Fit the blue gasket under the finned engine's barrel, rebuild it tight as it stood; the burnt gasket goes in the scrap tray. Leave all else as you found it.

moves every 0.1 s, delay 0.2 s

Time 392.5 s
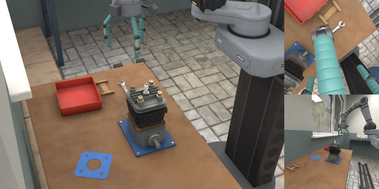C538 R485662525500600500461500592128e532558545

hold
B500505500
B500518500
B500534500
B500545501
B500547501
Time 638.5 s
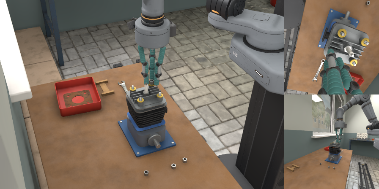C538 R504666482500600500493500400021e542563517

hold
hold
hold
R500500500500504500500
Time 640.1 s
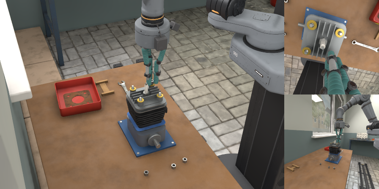C538 R504666482500600500406500534012e542563517

R500500501500553500500e500502502
R500500501500553500500
R500500501500552500500
R500500501500552500500
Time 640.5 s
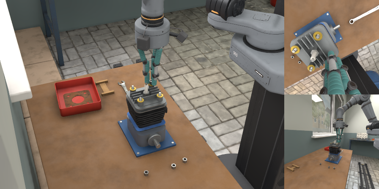C538 R504666482500600500459500591012e542563517

R500500501501553500500
R500500501501553500500
R500500501500553500500
R500500501500553500500
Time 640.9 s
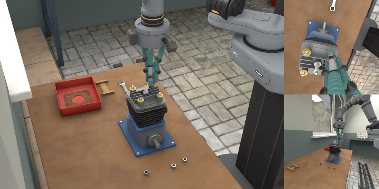C538 R504666482500600500537500593012e542562516

R500500501500553500500
R500500501501553500500
R500500501501553500500e500502501
R500500501501553500500
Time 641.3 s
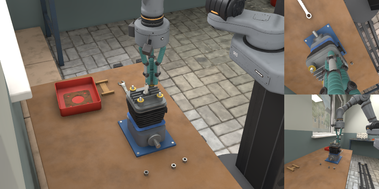C538 R504666482500600499593500537012e542562516

R500500501500552500500
R500500501500549500500
R500500501501531500500
hold
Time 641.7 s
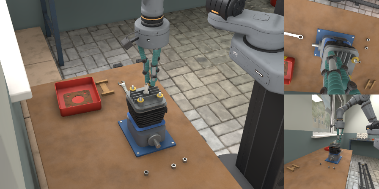C538 R504666482500600499592500460012e542562516

hold
hold
R500500501500500500510
R500500501500500500509
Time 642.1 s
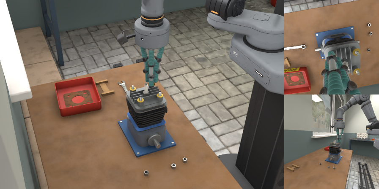C538 R504666482500600500583500444012e542562516

R500500500
hold
R500500499500487500500
R500500500500466500500
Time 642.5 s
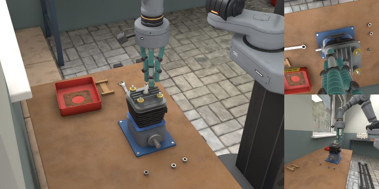C538 R504666482500600500583500444021e542562516

R500500500500452500500
R500500500500448500500
R500500499500447500500
R500500500500447500500
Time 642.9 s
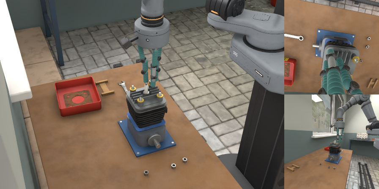C538 R504666482500600500600500494021e542562516

R500500500500447500500
R500500500500447499500
R500500500500447499500
R500500500499448500500
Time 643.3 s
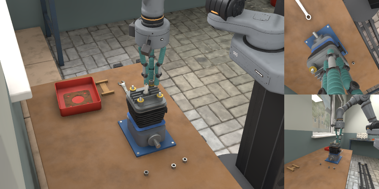C538 R504666482500600500573500568021e542562516

R500500500499448500500
R500500500500447500500
R500500500500447500500e500504502
R500500500500447499500
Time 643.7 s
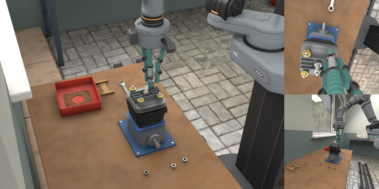C538 R504666482500600500502500600021e542562516

R500500501500447499500
R500500500500447500500
R500500499500447500500
R500500500500447500500
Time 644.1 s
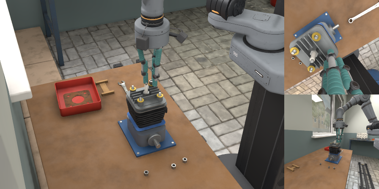C538 R504666482500600500429500571021e542563517

R500500500500448500500
R500500500500448500500
R500500500500447499500
R500500500500447499500
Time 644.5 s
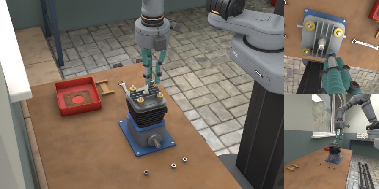C538 R504666482500600500400500498021e542563517

R500500500500447500500
R500500500500447500500
R500500500500447500500
R500500500500447500500
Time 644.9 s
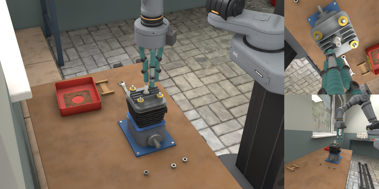C538 R504666482500600500432500426021e542563517

R500500500500459500500
R500500500500481500500
hold
hold
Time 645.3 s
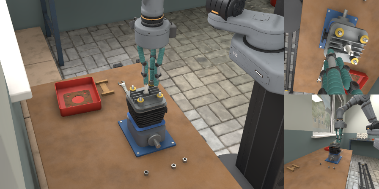C538 R504666482500600500492500400021e542563516

R500500500500500500479
hold
hold
hold
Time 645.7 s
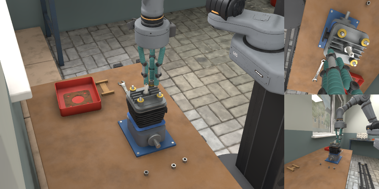C538 R504666482500600500493500400017e542563516

hold
hold
hold
hold
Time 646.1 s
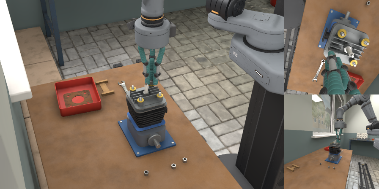C538 R504666482500600500493500400012e542563516

R500500501500513500500
R500500501500535500500
R500500501500549500500e499503502
R500500500500553500500
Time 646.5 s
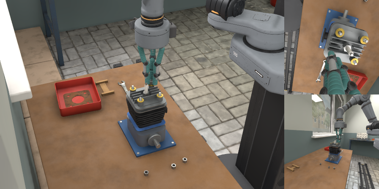C538 R504666482500600500469500405012e542563516

R500500501500554500500
R500500501501554500500
R500500501501554500500
R500500501500555500500
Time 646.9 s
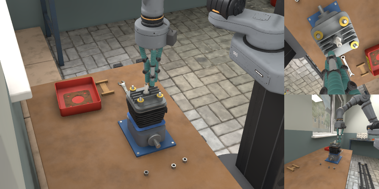C538 R504666482500600500410500457012e542563517

R500500501500555500500
R500500501500554500500
R500500501500554500500
R500500501500554500500
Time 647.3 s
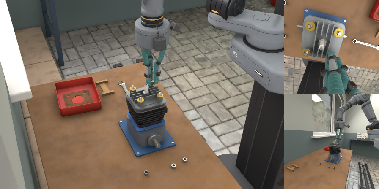C538 R504666482500600500408500538012e542563517

R500500501501554500500e500502501
R500500501501554500500
R500500501500554501500
R500500501500555501500
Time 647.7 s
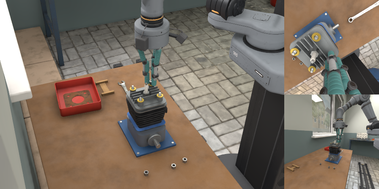C538 R504667482500600500475500597012e542563516

R500500501500554500500
R500500501500554500500
R500500501500554500500
R500500501501554500500
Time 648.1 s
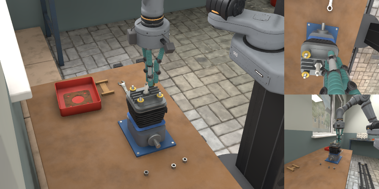C538 R504667482500600500545500589012e542563516

R500500501501554500500
R500500501501555500500e500502501
R500500501500550500500
R500500501500541501500
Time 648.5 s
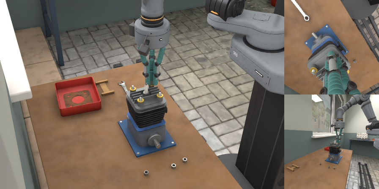C538 R504667482500600500596500527012e542563516

R500500501501535500500
R500500501501533500500
R500500501500526500500
R500500501500512500500
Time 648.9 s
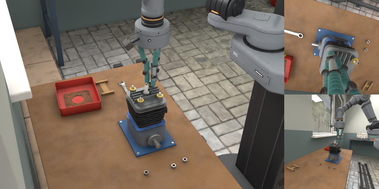C538 R504667482500600500596500471012e542562516

hold
hold
R500500501500501500514
hold
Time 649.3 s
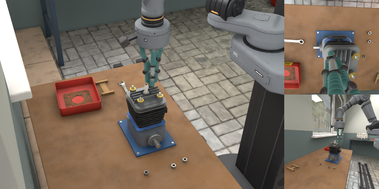C538 R504667482500600500592500461012e542562516

hold
hold
R500500499
hold
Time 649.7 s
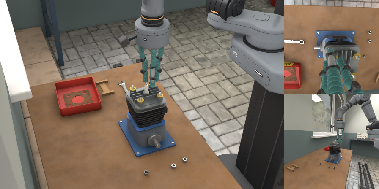C538 R504667482500600500592500460026e542562516

R500497500
R500491500
R501481495500496500500
R504470487500489500500
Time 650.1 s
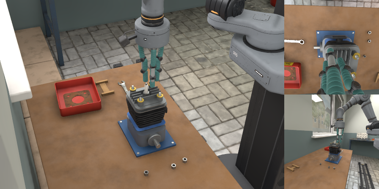C538 R504665482500600500592500460026e542562517

R509473475501477500500
R514487460501463500500
R516502450500455500500
R517513448500453499500
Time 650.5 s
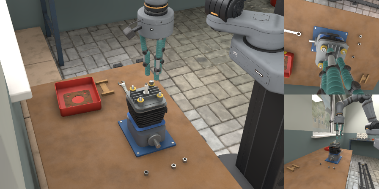C538 R508655472499600500600501493026e545560513

R516521453500453499500
R514529459500453500500
R512537466499453500500
R509545474499453500500
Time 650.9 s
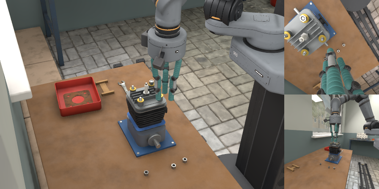C538 R515664451500600501579499561026e543565496

R507549479499453500500e493525474
R507550480498453499500
R507549481498454499500
R506548481498456500500
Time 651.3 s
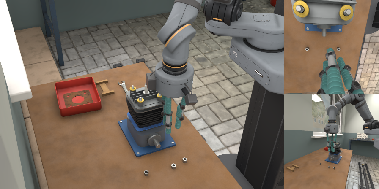C538 R519684440500600501519499598026e540576483

R504542484499465500500
R503532492499479500500
R501519498499490500500
R500508500
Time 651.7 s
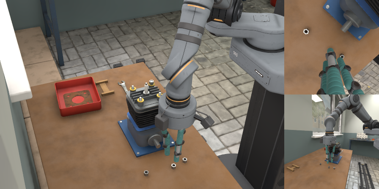C538 R521702434500600501468499595026e538587472

hold
hold
hold
R500507500499502500500
R501514500499504500500
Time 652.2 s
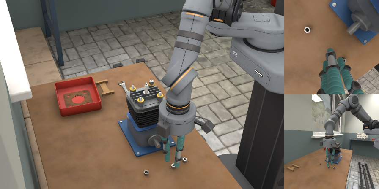C538 R521704434500600500465500594026e537588471

R500516500
R500514500
R500508501
R500502500
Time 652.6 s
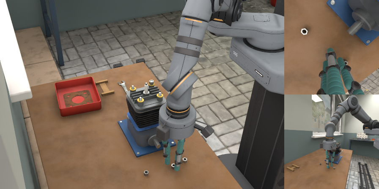C538 R521710434500600500469500595026e536592469

hold
R500500500500500500474
hold
hold
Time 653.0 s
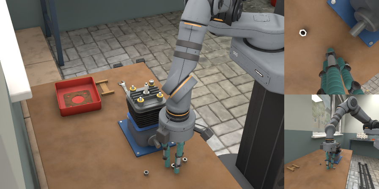C538 R522711434500600500469501595026e536592469

hold
hold
hold
hold
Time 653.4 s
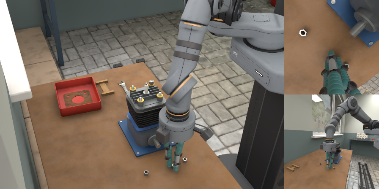C538 R522711434500600500469500595012e536592469

hold
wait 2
R500489500
R499477500500497500500
R497464503500484500500
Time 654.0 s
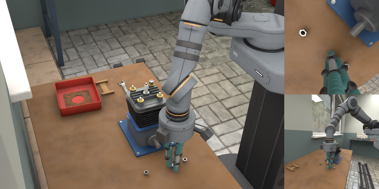C538 R522711434501600500469500595012e537591470

R494457507501469500500
R490454511501459500500
R487454514501455500500
R486454516501453500500
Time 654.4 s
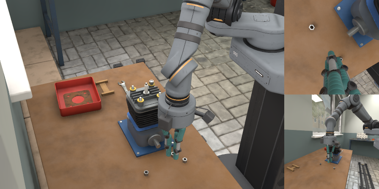C538 R520694436500600499440501580012e538579478

R486454516501452499500
R486454515501452499500
R485456515501452500500
R481462520501452500500
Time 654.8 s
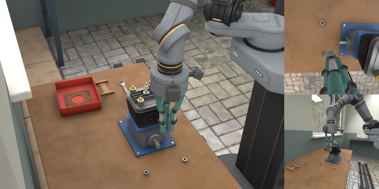C538 R513674442500600499402501522012e539569489

R475469527501453500500
R470476532501453500500
R470484532501455500500
R478502523501468500500
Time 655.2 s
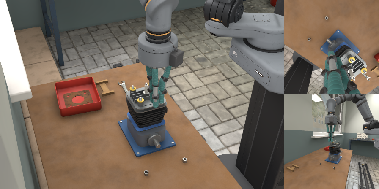C538 R504658452500600499412500452012e538565498

R488519513501482500500
R495523505
R499517501500498501500
R500511500
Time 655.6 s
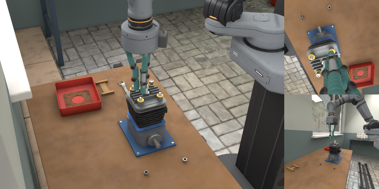C538 R496661461501600501439501421012e534567500

R500508500e498506502
Re499504502
hold
R500501500
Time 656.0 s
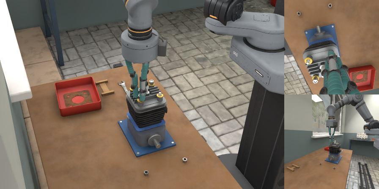C538 R496665461500600501440500420012e533569500

hold
R500501500500504500500
R500501500500521500500
R500501500500540500500
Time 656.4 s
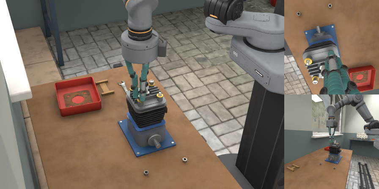C538 R496665461500600500438500422012e533569500

R500501500500549500500
R500501500500551500500
R500501500500552500500
R500501500500552500500
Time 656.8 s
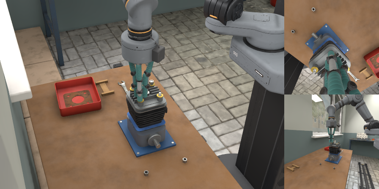C538 R496665461500600500403500478012e533568500

R500501500500551500500
R500501500500551500500
R500501500500551500500
R500501500500551500500e500502502
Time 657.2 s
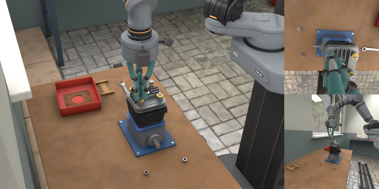C538 R496665461500600500415500552012e534568500

R500501500501551500500
R500501500500552500500
R500501500500551500500
R500501500500551500500
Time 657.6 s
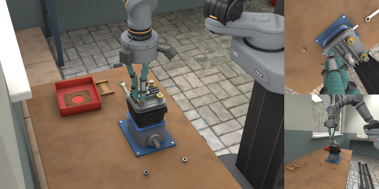C538 R496665461500600500476500597012e533568500

R500501500500551500500
R500500500501551500500
R500500500501551500500
R500500500500550501500
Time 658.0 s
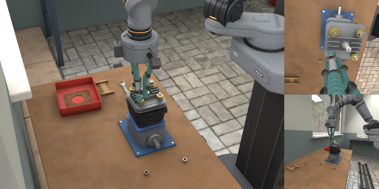C538 R496665461500600500551500586012e533567499

R500500500500550501500
R500500500500551500500
R500500500501551500500e500501500
R500500500501550500500
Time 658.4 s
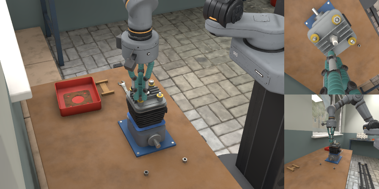C538 R496665461500600500599500517012e534566499

R500500500500550500500
R500500500500547500500
R500500500500529500500
R500500500500510500500
